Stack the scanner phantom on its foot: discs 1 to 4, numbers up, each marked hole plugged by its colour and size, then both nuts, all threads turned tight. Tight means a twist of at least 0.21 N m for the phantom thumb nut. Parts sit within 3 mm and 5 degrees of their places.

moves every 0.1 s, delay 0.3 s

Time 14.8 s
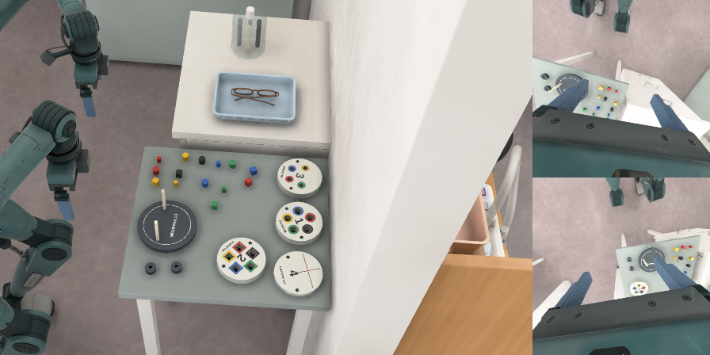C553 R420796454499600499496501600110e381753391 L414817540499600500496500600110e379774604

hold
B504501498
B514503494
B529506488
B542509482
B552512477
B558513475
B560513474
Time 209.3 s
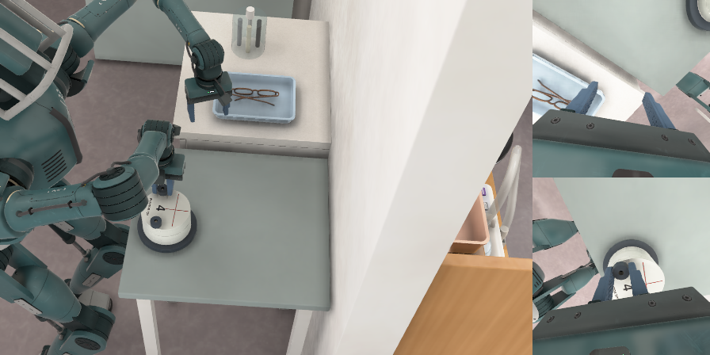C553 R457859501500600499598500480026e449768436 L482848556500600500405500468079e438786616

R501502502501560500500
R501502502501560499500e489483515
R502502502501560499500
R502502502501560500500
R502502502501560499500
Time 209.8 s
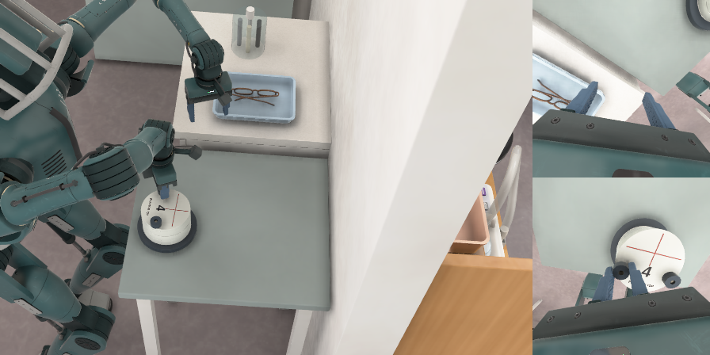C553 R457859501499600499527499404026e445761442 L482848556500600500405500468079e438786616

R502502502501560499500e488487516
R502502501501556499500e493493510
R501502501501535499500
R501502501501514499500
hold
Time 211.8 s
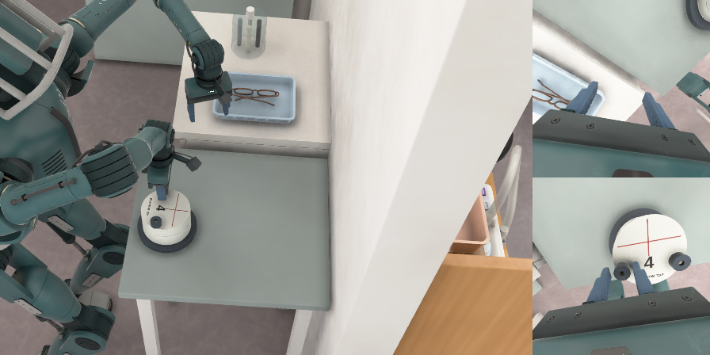C553 R457859502500600500508500400038e444760442 L482848556500600500405500468079e438786616

R500501499500441499500e506513492
R500501500500441499500
R500500500500441500500
R500500500499441500500
R500500500499441500500e503509495
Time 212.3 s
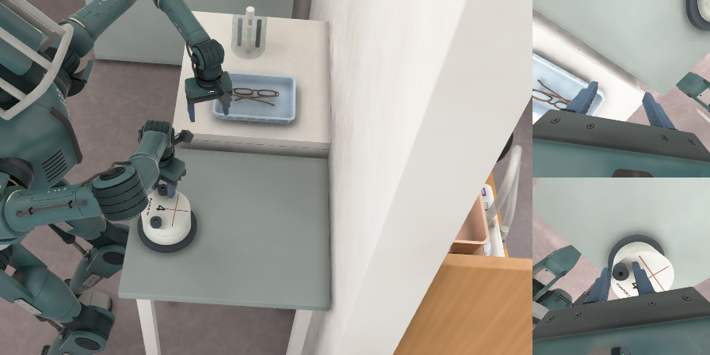C553 R457859502500600500592500461038e449768436 L482848556500600500405500468079e438786616

R500500500500441500500
R500500500500440500500
R500500500500440500500
R500500500500442500500e502508497
R500500500500442499500
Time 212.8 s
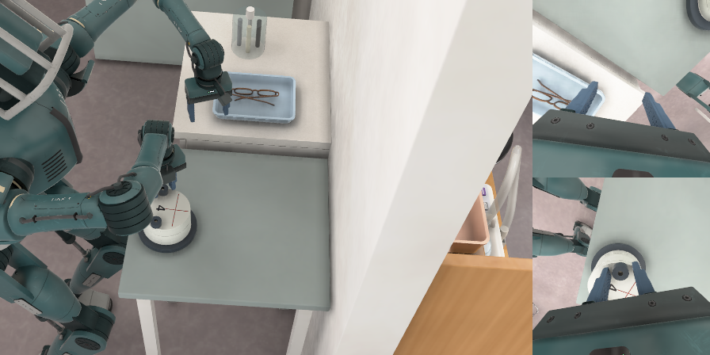C553 R457859502500600500577500564038e451775433 L482848556500600500405500468079e438787616

R500500500500441499500
R500501500499441500500
R500500500499441500500e502507499
R500500500500441500500
R500500500500445500483
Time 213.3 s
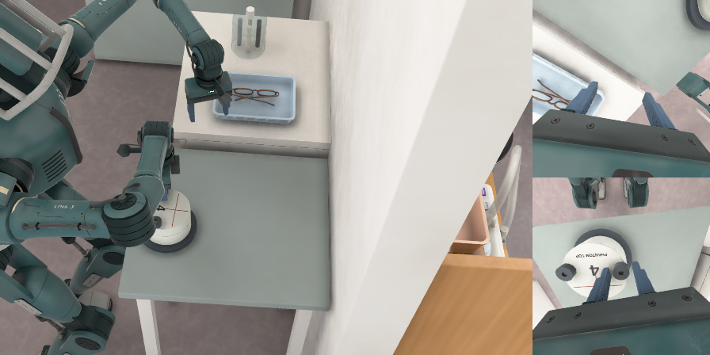C553 R457859502500600501479500598038e452781430 L482848556500600500405500468079e438787616

R500501500500465500500
R500500500500487499500
hold
R500500500500504500500
R500500500500524500493
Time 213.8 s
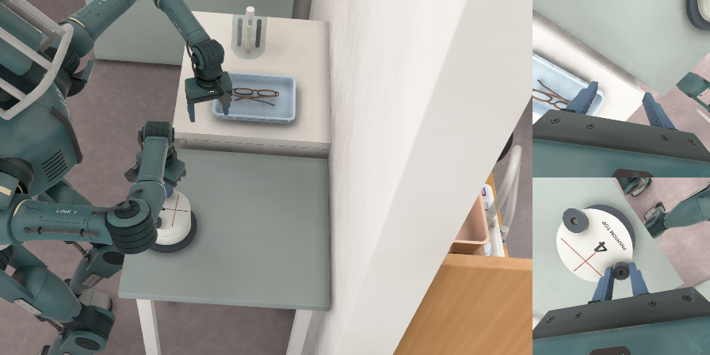C553 R457859502500600500412499548027e453785429 L482848556500600500405500468079e438786616

R500500500500546500504e498490503
R500500500500557500500
R500500500500559500500
R500500500500559501500 L500500500
R500500500500560501500e498491503
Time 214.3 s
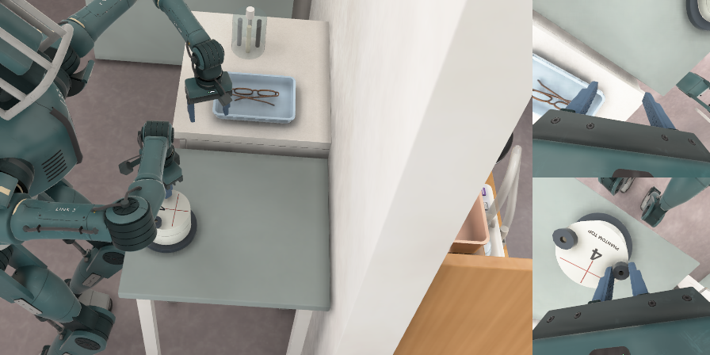C553 R457859502500600500442500582026e453783429 L482848556500600500405500468079e438786616

R500500500501559500500
R500500501501559500500
R500500501501559500500e497489504
R500500501501559500500
R500500501501559500500
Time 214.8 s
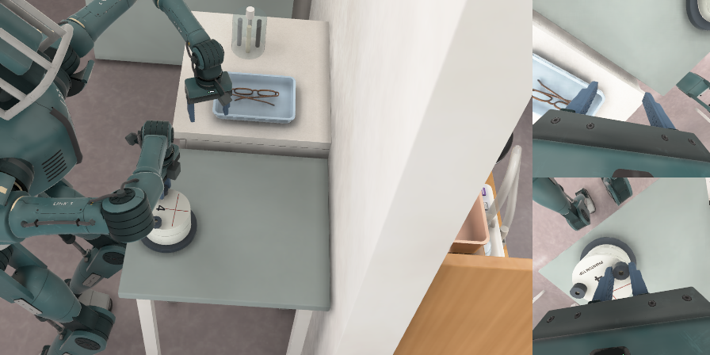C553 R457859502500600499546500589026e452778431 L482848556500600500405500468079e438786616

R500500501501559500500e496488505
R500500502501558500500
R501500502501559500500
R501500502501559500500e494486507
R501500502501559500500
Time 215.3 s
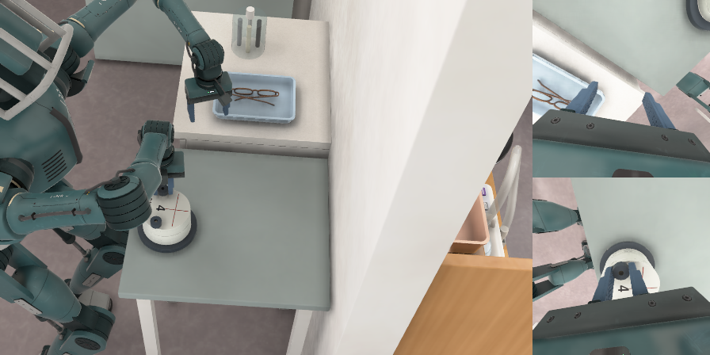C553 R457859501500600499600500501026e450773434 L482848556500600500405500468079e438786616

R501500502501559500500
R501500502501559499500
R501500502501559499500
R501500501501559499500e490482512
R501500501501559499500
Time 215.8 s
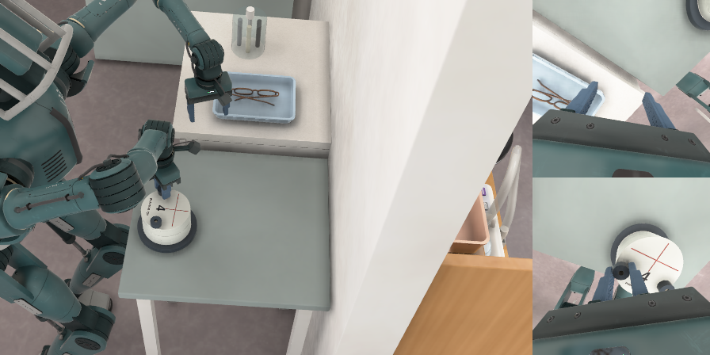C553 R457860501499600499547499412026e447766438 L482848556500600500405500468079e438787616

R501500501501558499500
R501500501501559499500
R501500501501555499500
R501500501501535499500
hold
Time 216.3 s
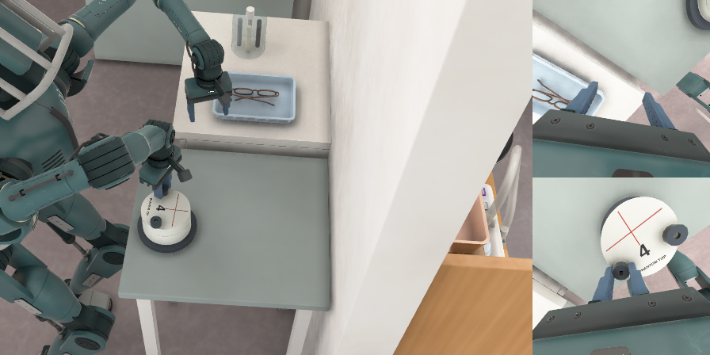C553 R457860502499600499443499418026e443757445 L482848556500600500405500468079e438786616

hold
hold
R501500501501500499512
hold
hold
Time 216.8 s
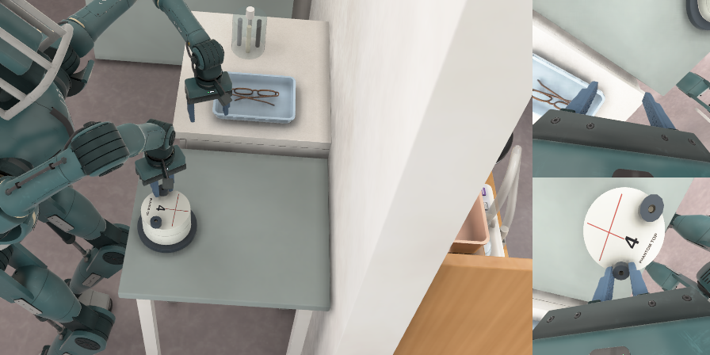C553 R457860502499600500414499448026e439753450 L482848556500600500405500468079e438786616

hold
R500500499500487500500
R500500500499463500500
R500500500499447499500
R500500499500441499500
